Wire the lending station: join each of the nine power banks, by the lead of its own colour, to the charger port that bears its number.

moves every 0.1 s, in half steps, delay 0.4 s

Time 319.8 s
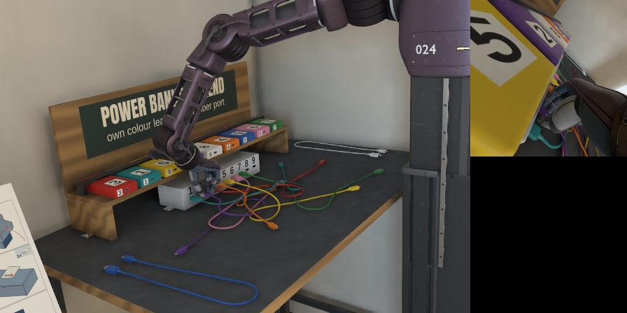C517 R473617552506600507562491578019t512524604i520555606m505555605r492535552l482532548e496521537

Ri500499500m500499500
R504498497r500499501
hold
R504494497
R505492495
R507486495
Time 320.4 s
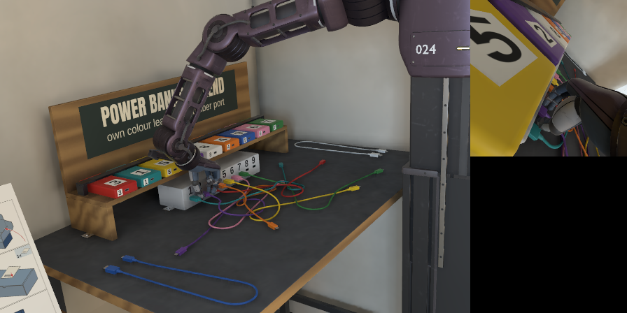C517 R473617552506600507562491578022t513523604i520557606m505557606r492535554l482533550e496521537

R511480492
R524476484498500502500
R536472474497500505500
R549466464493500505500
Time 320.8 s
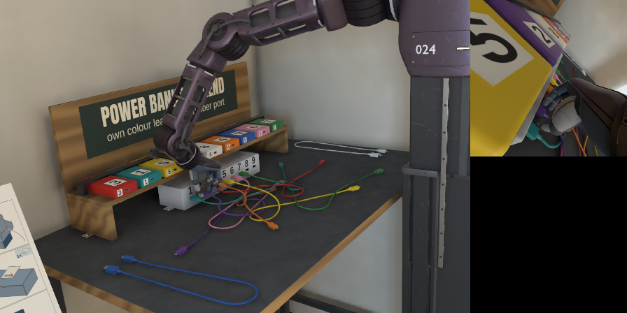C517 R474616552506600507562491578022t513522604i520556605m505557606r492534555l482533550e496520538

R556464459491500505500
R547472466493500505500
R533482479496500503500
R516492487498500500500
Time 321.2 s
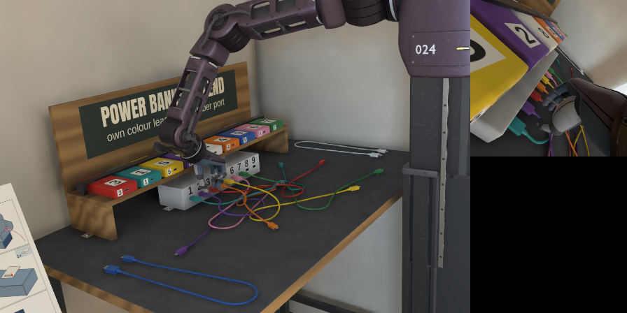C517 R479611548503600505562494578022t513522604i520556605m505557606r492534555l482533550e499514546

hold
hold
hold
hold
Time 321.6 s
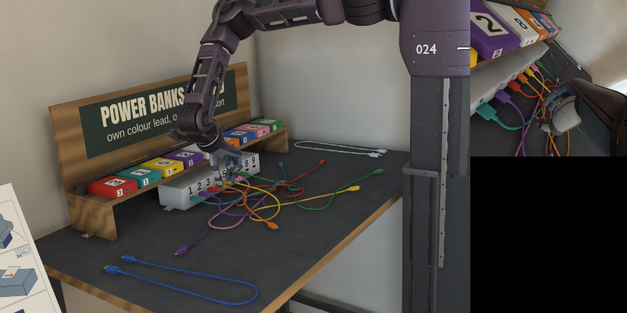C517 R488606542500600501562500579022t513522604i520556605m505557606r492534555l482533550e502510552

Rt500497501i500505501m500497498
Rt500487502i498516502m499486488
Rt500476500i495526500m499482474
Rt500472498i494527497m500484465
Rt500479497i494518496m501492470
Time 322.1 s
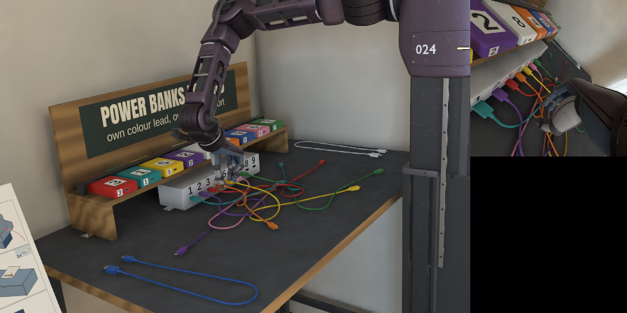C517 R488606541500600500562500579023t512521605i520557606m505557605r492534555l482533550e502510552

Ri497508498m501498482
Rt500495499i499503499
hold
R502498498m500500499
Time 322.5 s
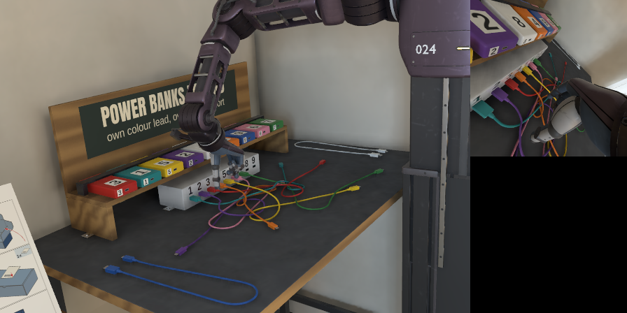C517 R488606541500600500562500579055t512494604i514586605m505537570r492534555l482533550e502510551

R502488498e500490502
R502472500e500474502
R502458500e503462504
R502452498e503460506
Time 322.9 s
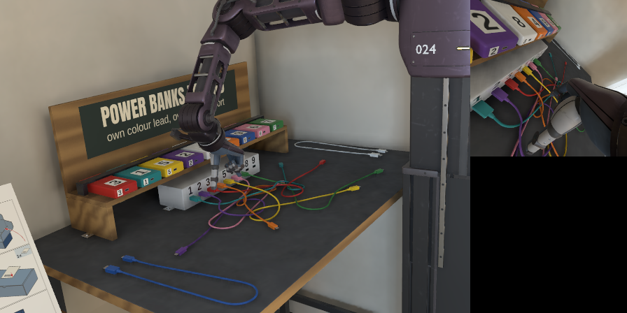C517 R488606541500600500562500579061t512489603i513588604m505537563r492534555l482533550e502510551

R502458498e503464504
R502464500e500466502
R500468498e500468498
R500470498e497470496
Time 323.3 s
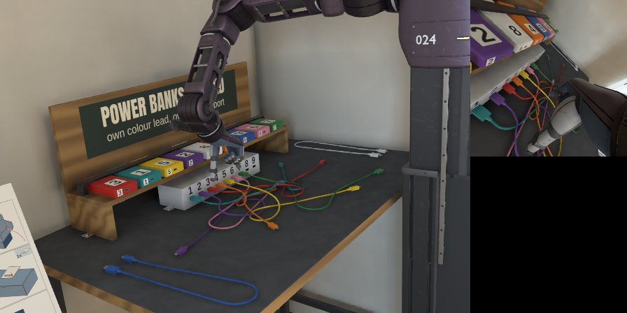C517 R488598541500600500562500579060t513489603i513588604m505537563r492534555l482533550e502504553

R502480498e495472491
hold
hold
hold
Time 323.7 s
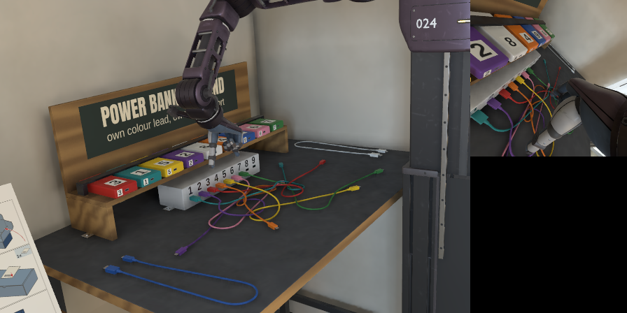C517 R487591541500600500562500579060t513489603i513588604m505537563r492534555l482533550e502497553

hold
Rt500501500i500498500
R499500492500494500500t500509500i499491499
R496502484500486500500t500512497i499488494
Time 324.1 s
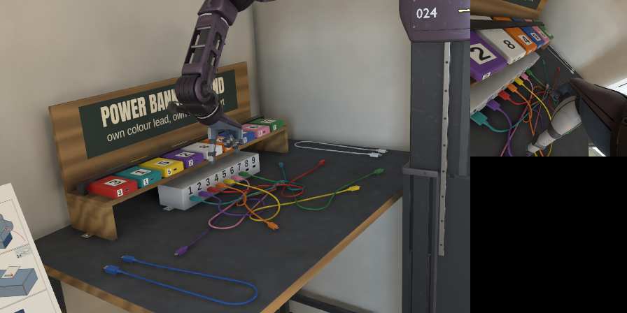C517 R488590541500600500562500579060t513489603i513588604m505537563r492534555l482533550e502495552

R492506475500478500500t500515490i500488490
R489508467500472500500t500513487i501490487
R486510462500466500500t500511490i501490492
R486510460500464502500t501511495i501490496e481508469
R486510460500462502500t501511498i501490499
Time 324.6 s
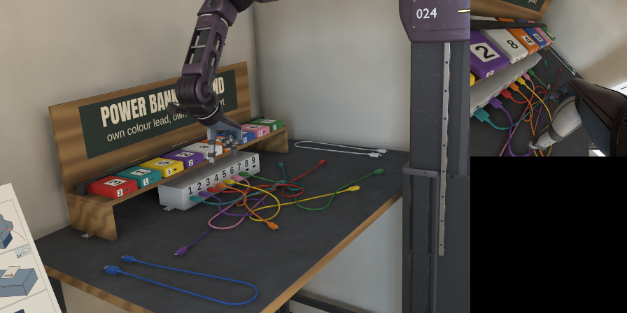C517 R487590539500600500556500583044t513499602i512576602m505537563r492534555l482533550e501496550

R483510458500462500500i500496499
R486512460500464500500t500503499i500497499m500500499
R486512460500464500500t500499500i501495500m500500499
R486510460500462500500t500501500i500498500m500499500
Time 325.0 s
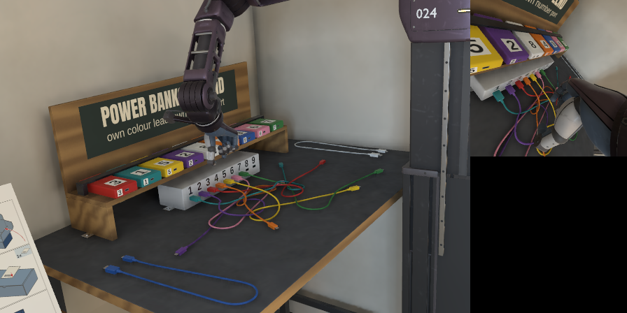C517 R483593532500600500534500594024t513514591i513564592m505537563r492534555l482533550e497498543

R484510460500462500500t500502499i501493498m500500499r500500499l500500499
R484510460500462502500t501504500i500498500m500500501r500500501l500500501
R486512460500462502500t500501500i500498500l500500501
R486512460500464500500t501506499i501495499m500500499r500500499l500501499
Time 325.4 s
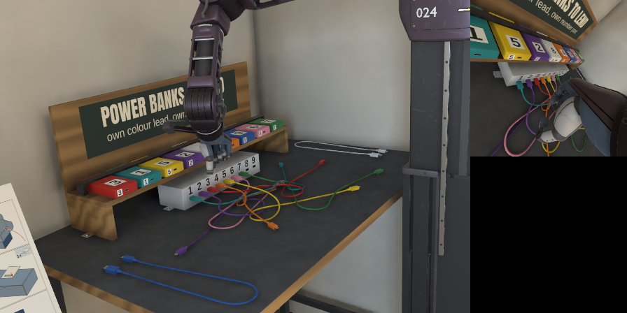C517 R480596523500600500507500600016t514519590i514558591m505537562r492534555l482533550e495501537

R486510460498464500500t500501500i500498500m500501500r499500500l500501500
R486510460498462500500t501505498i501495498m500500498r500500498l500500498
R486510462500462500500t500499501i499504502m500500501r500500501l500500501
R484510460500462500500i499504501e493506471
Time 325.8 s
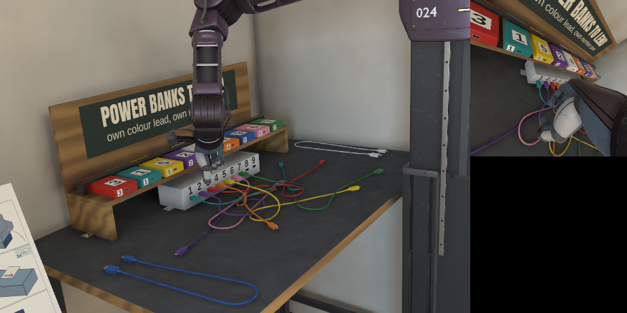C517 R476598515500600500479500598011t514522590i515555591m505536562r492534556l482533550e493503531

R484512460500464500500l500500501
R486510460500464502500
R486510462500462502500
R486510462498462500500
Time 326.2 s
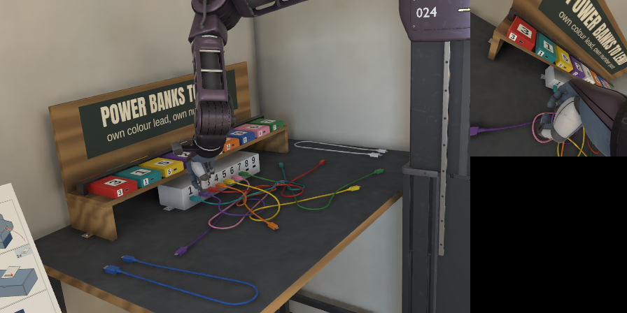C517 R473601507501600500453500588007t515525590i515553591m505536561r492534555l482533549e492505525

R486514462498464500500
R486524464500468500500
R489534467500472500500
R495536481500482500500e505528483
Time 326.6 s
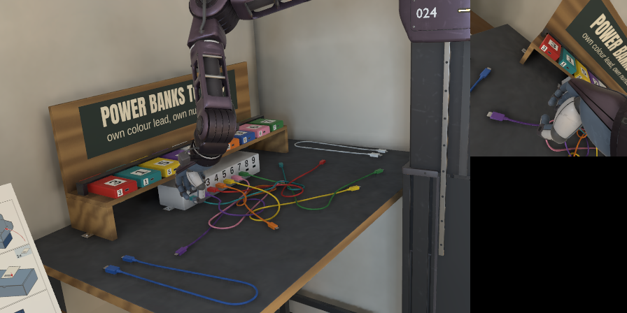C517 R469603498500600500430500572010t514523591i514556591m505537562r492534556l482533550e491506521

R499532494e507526493
R502520500
R502506502
hold
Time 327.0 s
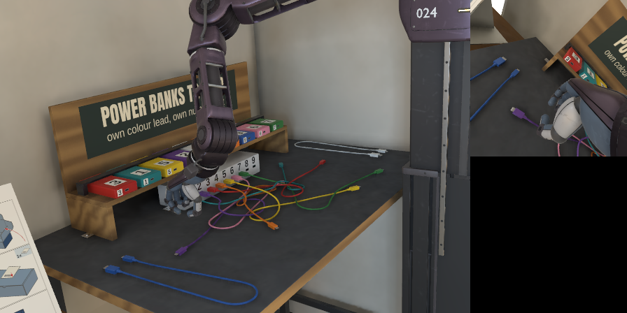C517 R466609491501600500416500554010t514523591i514556591m505537562r492534556l482533550e491511516

hold
R497512494
R495526491500500502500
R492536487
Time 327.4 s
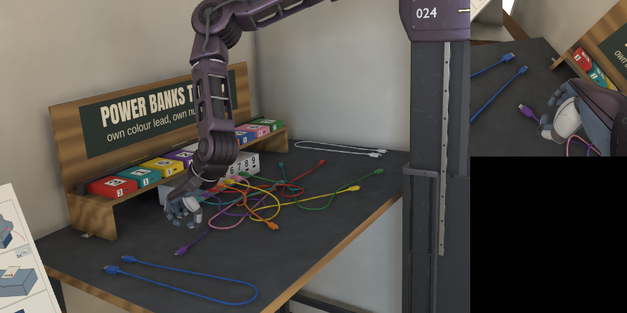C517 R466613491501600500415501553010t514523591i514556591m505537562r492534556l482533550e492513515

R492542487
R497538492
R502530498
R502518500
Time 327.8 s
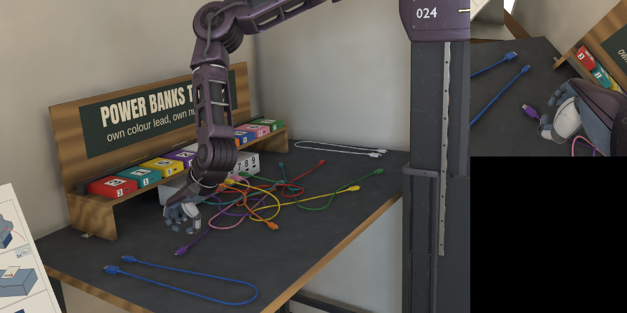C517 R464618489500600500415500553010t514523591i514556591m505537562r492534556l482533550e493517511

R502512500
hold
R502502500
hold
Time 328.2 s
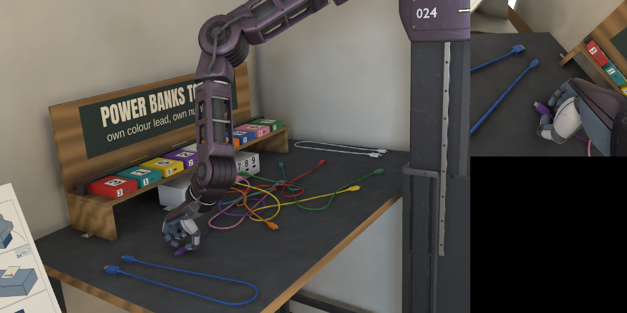C517 R464625488500600500415500553010t514523591i514556591m505537562r492534556l482533550e495522507

hold
R502496498500496500500
R499496494500494500500
R499498494500494500500
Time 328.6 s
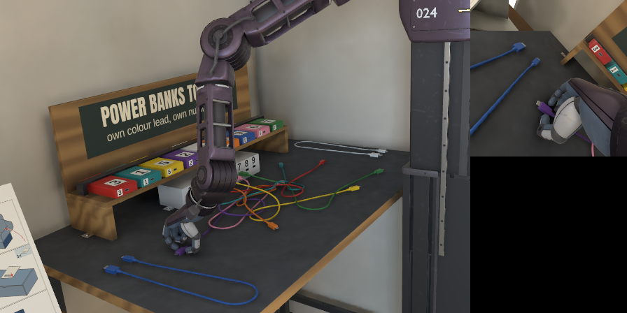C517 R464626488500600500415500553010t514523591i514556591m505537562r492534556l482533550e496523506

R499500494
R499500496498498500500
hold
hold
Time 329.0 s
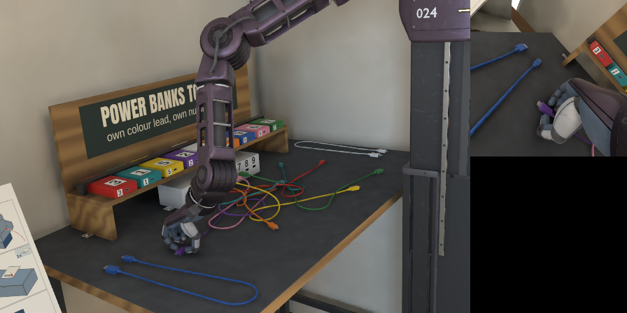C517 R463625487500600500414500551010t514523591i514556591m505537562r492534556l482533550e496523506

hold
Rt500505500i500495500
hold
hold
Ri500495500
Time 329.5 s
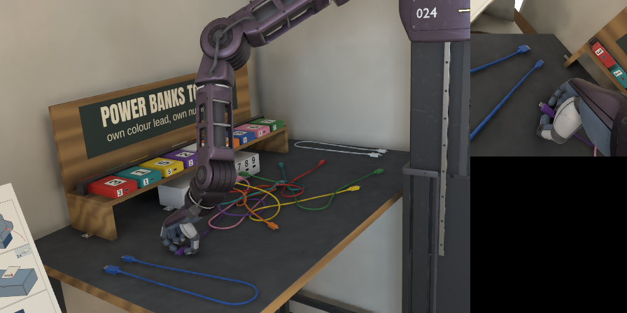C517 R463626487500600499413500550010t514523591i514556591m505537562r492534556l482533550e496523506

Ri500495500
Rt500496500i500499500
Rt501501498i501497498m500500499r500500499
Rt501506496i501494496m500500497r500500497l500500498
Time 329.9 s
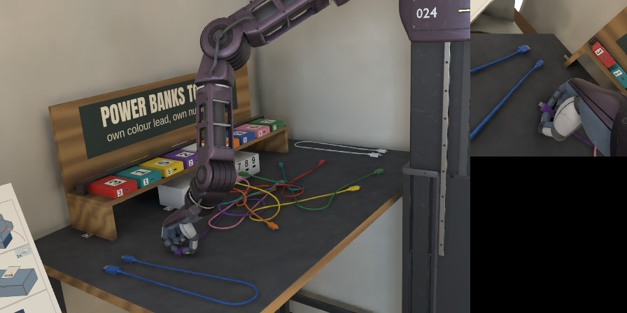C517 R463626487500600499413500550003t514528591i515551592m505537562r492534556l482533550e496523506

Rt501511495i502490494l501500498
Rt501509496i502491495m500500497
Rm500500497r500500498l501501498
Rt501509496r500500498
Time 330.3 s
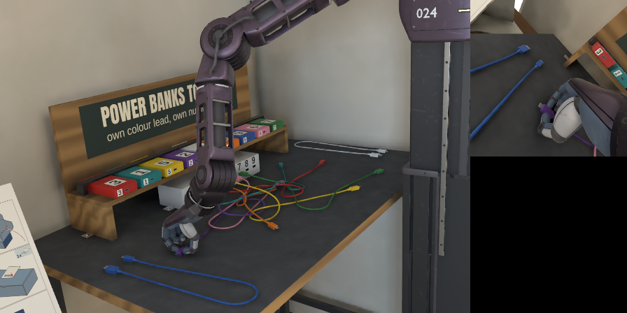C517 R463626487500600499413500550002t515527590i515549591m505537561r492534555l482533550e496523506

Rm500500497r500500498l500500498
Rr500500498l500500498
hold
Ri500491495m500500498r500500498l500500498
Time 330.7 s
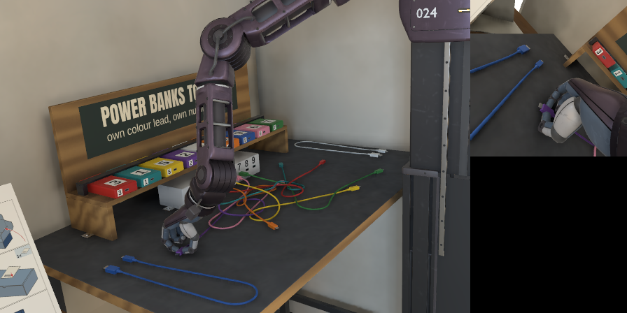C517 R463626487500600499413500550002t515528590i517548591m505537557r492534552l483534547e496523506

hold
hold
Rm500501498r500501499l500501499
hold
hold
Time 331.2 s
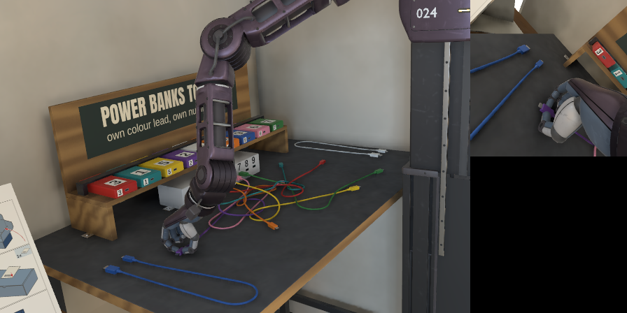C517 R463626487500600499413500550002t515528590i516548591m505537555r492534549l482534545e496523506

R502486500
R502468500r499501499l500501499
R502444500
R503426504
R508418515500510500500
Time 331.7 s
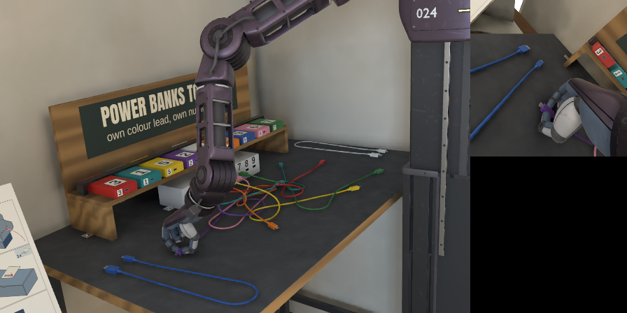C517 R463625487500600499413500550002t515528590i515548591m505538552r492534548l482535544e495522507

R514422526502522500500
R518446536502530500500
R519474544500534500500
R519486546500538500500
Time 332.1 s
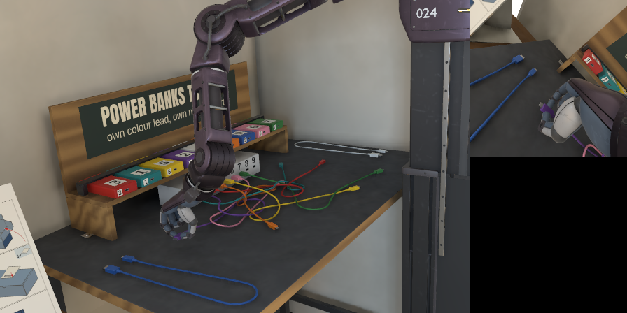C517 R463613488500600499414500550002t515528590i515548591m505538552r491535547l482536543e492512515

R521488545500538500500
R523488547502538500500e501486518
R521488547502538500500
R521488543500538500500
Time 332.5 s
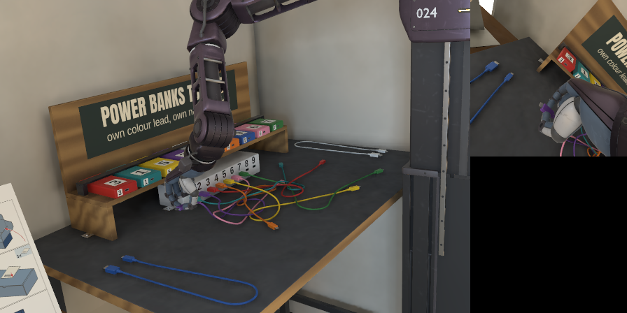C517 R467603496499600499427500568002t515528590i515548591m505538552r491535547l482536543e492507522

R521488545500538500500
R519488546500536500500
R519486548500536500500
R521486547500538500500
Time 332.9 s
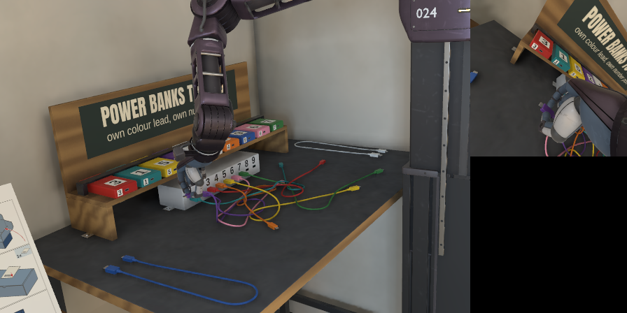C517 R471601506499600500449500586002t515528590i515548591m505538552r491535547l482536543e492505527

R521488545502538500500
R521488543502536498500
R521486545500536498500
R521486545500538500500
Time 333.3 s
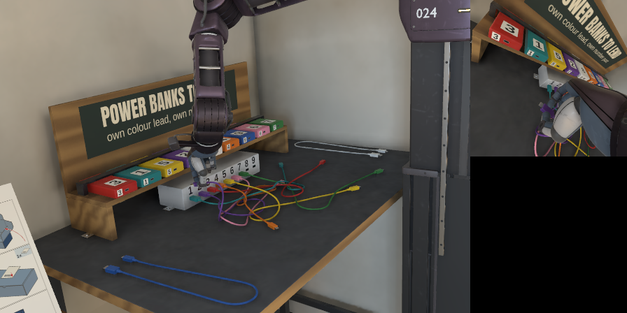C517 R475598516499600500475500597002t515528590i515548591m505538552r491535547l482536543e494503534

R521488547500538500500
R519488546500538500500
R519488546500536500500
R521486543500536500500
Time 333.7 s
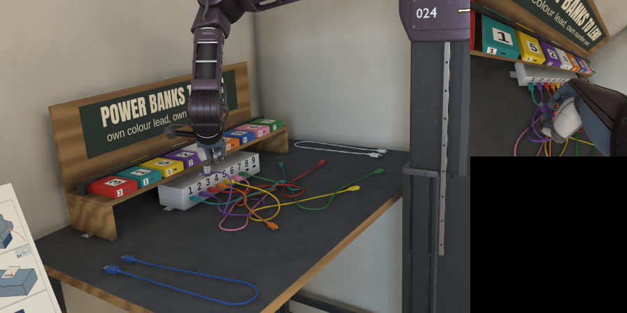C517 R479596525500600500502500600002t515528590i515548591m505538552r491535547l482536543e496500541

R521486545500538500500
R521488545502538500500
R521492543502536500500
R518512538500532498500
